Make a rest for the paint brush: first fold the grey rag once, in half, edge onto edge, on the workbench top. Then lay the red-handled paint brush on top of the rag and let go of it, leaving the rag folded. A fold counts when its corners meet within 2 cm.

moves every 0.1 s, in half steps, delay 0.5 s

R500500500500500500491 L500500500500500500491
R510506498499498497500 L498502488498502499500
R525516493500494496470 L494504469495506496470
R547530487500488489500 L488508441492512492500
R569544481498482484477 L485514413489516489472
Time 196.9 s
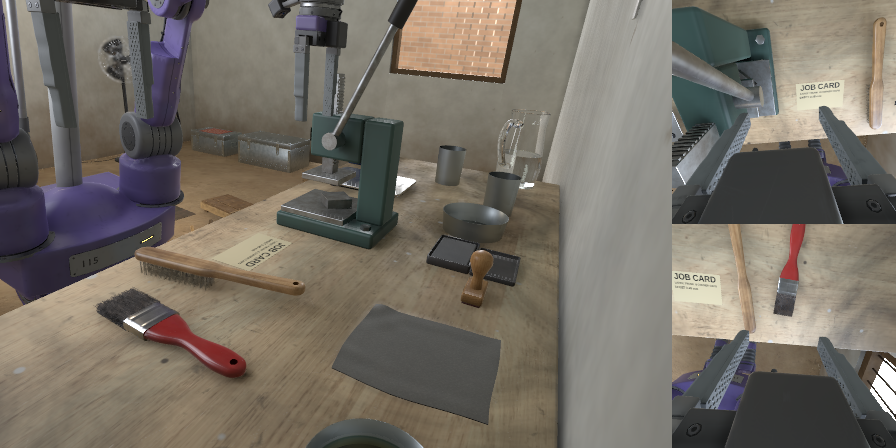C522 R442520363500600500456500410080e363471427 L493525428500600500456500410080e415477494

R585554479498478480500 L493522399487520486500
R592556478499474478500 L505530400485522485500
R592556478498472475500 L520540411483524484500
R589554479498472475500 L533546423481526483500
R587552480498472475500 L544552432479526483500
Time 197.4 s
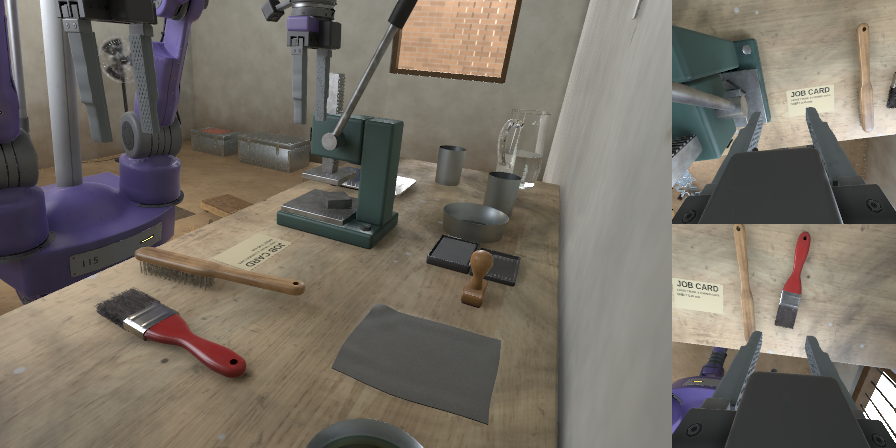C522 R449525361506600500461502408043e365472426 L491526419504600496450498413043e415477493

R587550480498472473500 L555558436482526481500
R587552480498470473500 L561560439482526481500
R587552480498470475500 L561560439482526481500
R584552481496472474500 L559562442481524483500
R581552482496472472500 L556562444481526483500
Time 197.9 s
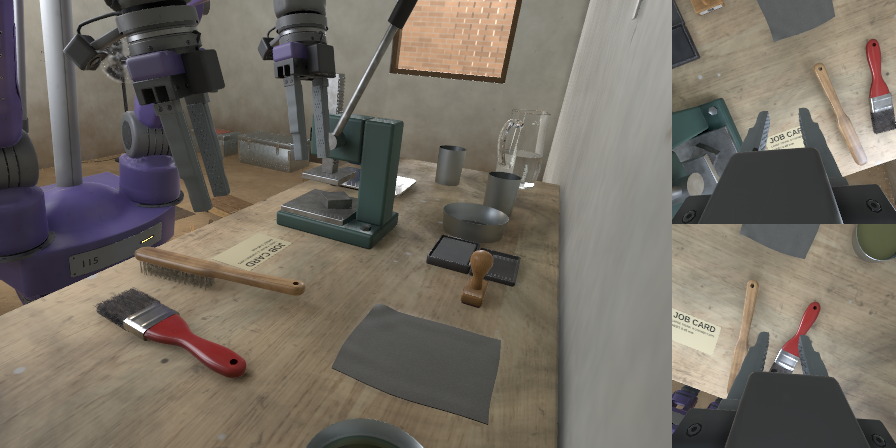C522 R473540355526597502486506401034e373475419 L496536395515597479432495427034e417480487

R572552485498474475500 L551560450483524484500
R558552486500478480500 L543556460487518486500
R549552488499486487500 L535556469491512492500
R540554489 L532556476495506496500
R531552489 L527554483
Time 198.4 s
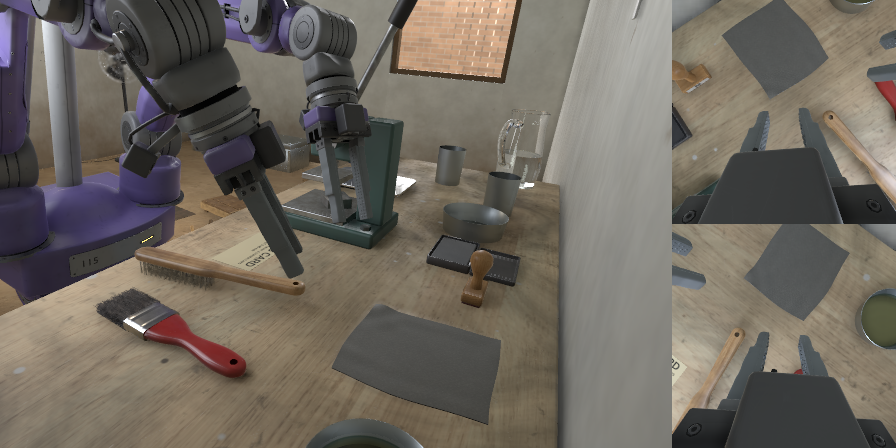C522 R496554350546588509514503401034e385482410 L511552379523588459416497445034e424486481

R521544491 L520546489
R511530494 L511530494
hold
R500502500
hold
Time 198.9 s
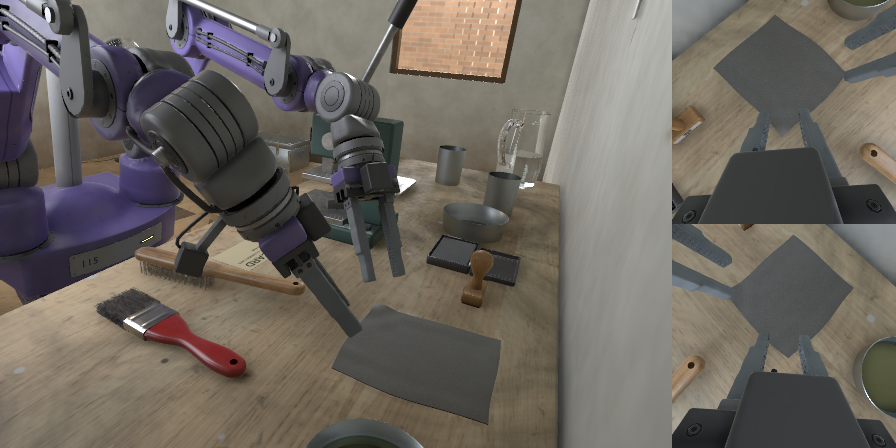C522 R510568347555582516528500404034e395492401 L522568370525582448410500456034e433495474

hold
R500506500 L498508499500502500500
R498516499500504500500 L495518502500504500500
R498524499 L495524502500504500500
R500524500499504502500 L497524501
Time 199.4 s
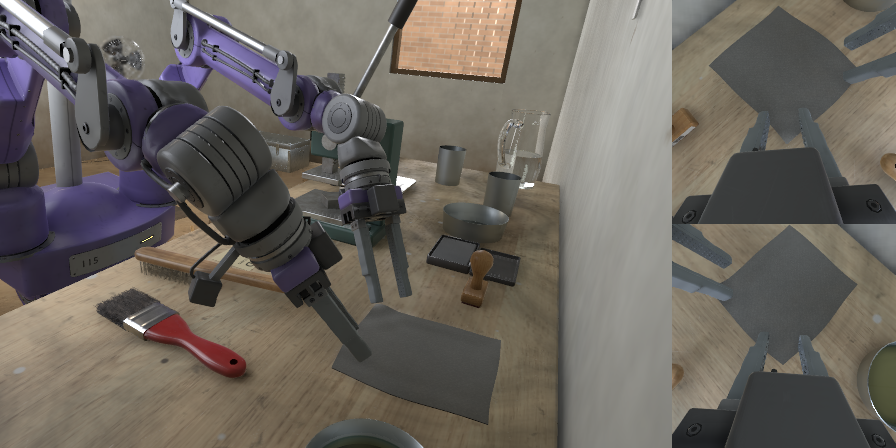C522 R512573346555582516527500404034e398496399 L524573369525582448410500456034e435499472

R500520500 L497520501
R500514500500500500500 L499514502
R500508500 L500508500
R500504500500500500490 L500504500500500500488
R502504501502500501490 L499504497
R504504506502500501490 L499506493502500501490
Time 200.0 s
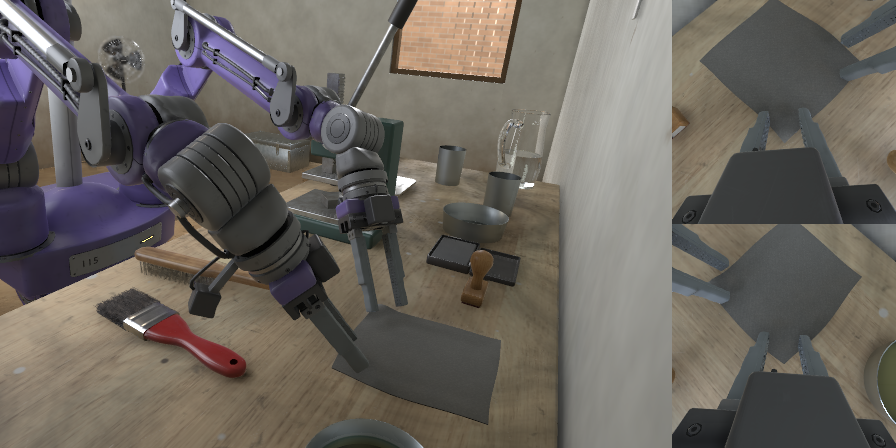C522 R512577346555582514525500403034e399497399 L523577369524582448409500458034e436499472

R506504507500500500490 L498506490
R507504509499500502490 L497504488
R508504508499500502493 L496504490
R506504507500500500495 L499506493500500500490
L500504496500500500490
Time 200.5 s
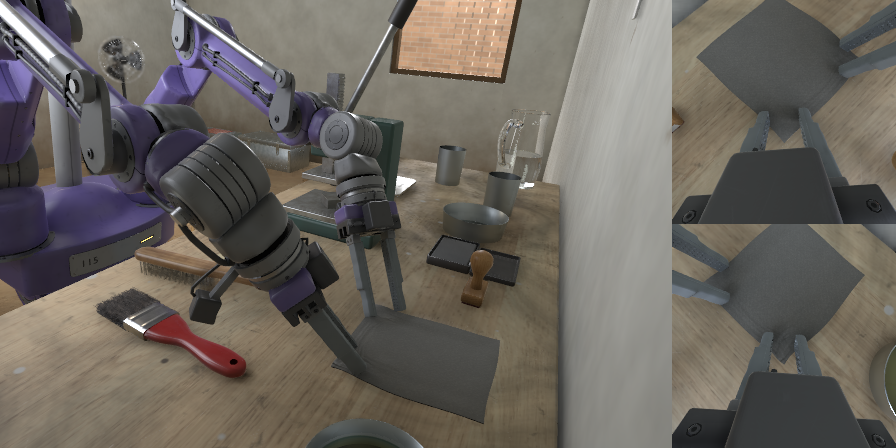C522 R512579346556582515525500403024e399497398 L523579369524581447409500458034e436499472

R502500501 L500502496500500500490
R503498499 L501498498500500500493
R502496501 L503496499500500500494
L502496501
R500496500
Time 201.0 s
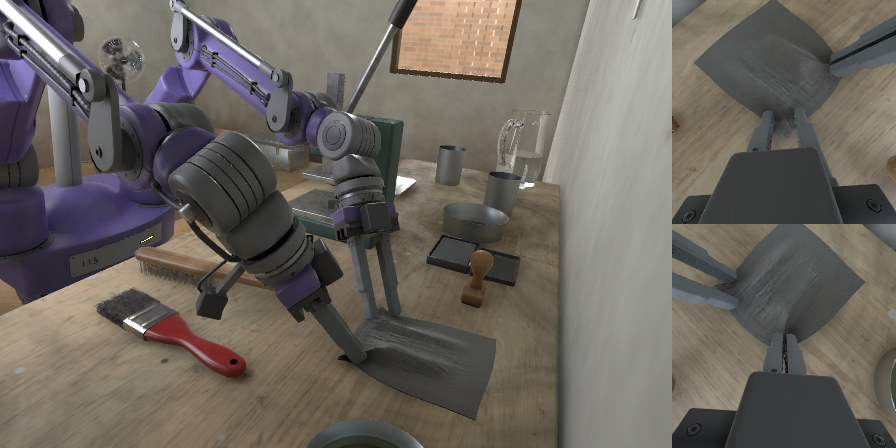C522 R512579348555582514525500403003e399497399 L522579368524582448409500458022e436500471

L500498500
hold
hold
R497498501 L497498501
R492484503 L492484503
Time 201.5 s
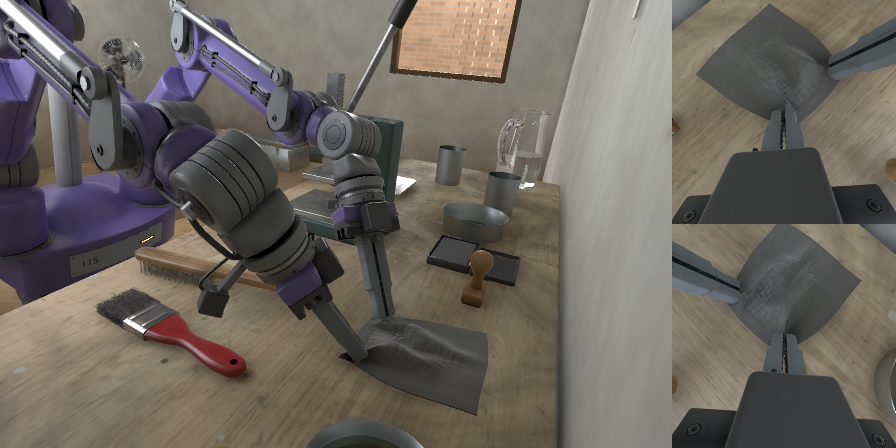C522 R513578348555582514525500403003e399496399 L522578367524582448409500458003e436500471

R487468505 L486466507
R476444511 L477444514499500502500
R465428516500498500500 L466428518
R455420520 L458420523
R449420522 L450420525
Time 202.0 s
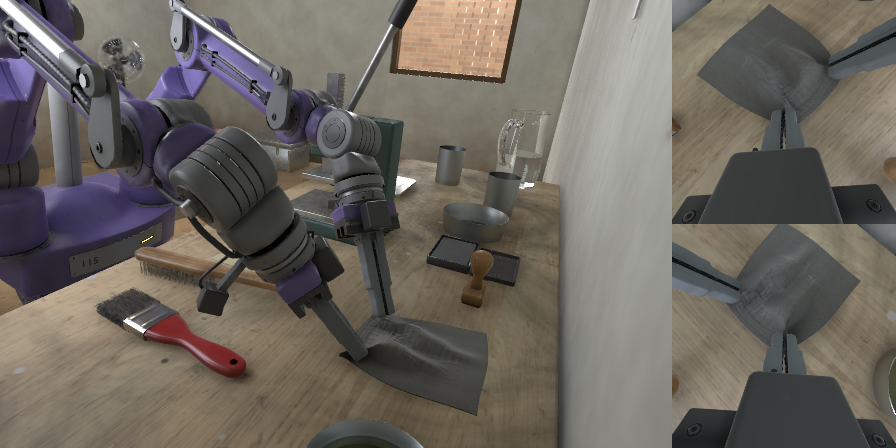C522 R512577348555582514525500403003e399496399 L522578367524582448409500458003e436500471

R446424525 L448422526
R446426525 L448426526
R456432523 L456430523
R470442515 L470442515
R497476501 L496476500
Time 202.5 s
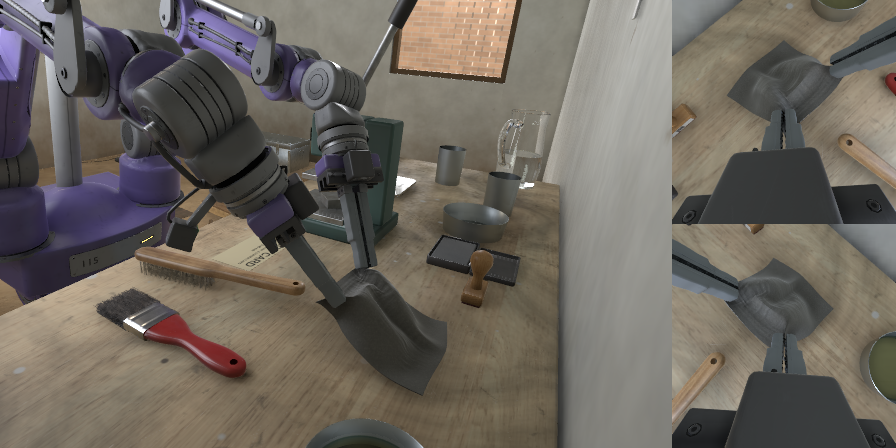C522 R504561352555582515526500403003e391488405 L513561372524582448409499458003e429491477

R522512490 L520512489
R538536481 L538536481
R543542479 L543542479
R549540477 L549540477
R554534475 L554534475
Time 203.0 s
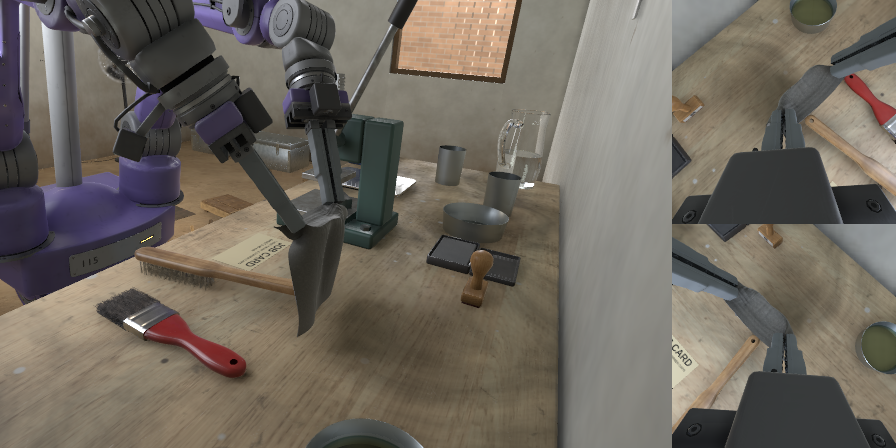C522 R493543357555582515525500403003e379478413 L502543377524582447409499458003e419481486

R557532472 L557532472
R556534471 L557534472
R550540473 L551540476
R543546479 L543548479
R532552485 L530554485
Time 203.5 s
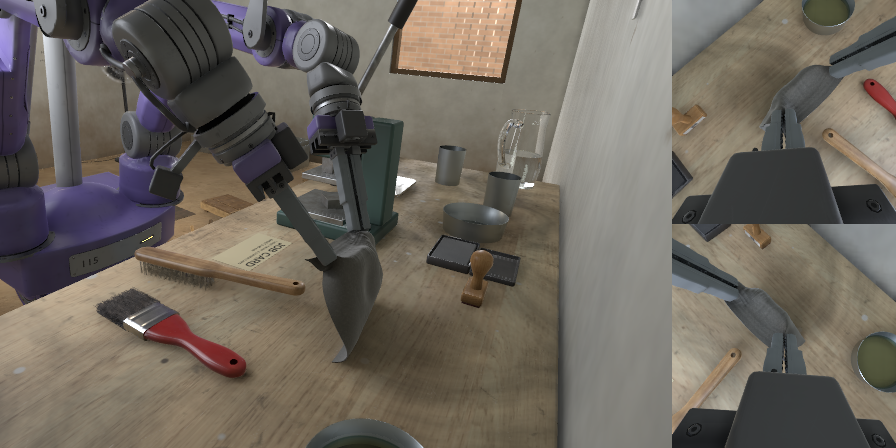C522 R503552352555582515526500403003e387484408 L513552372523582448409499458003e425487480

R519554491 L519554491
R508548497 L508548497
R500538500 L500538500
R498520499 L497520501
L500506500
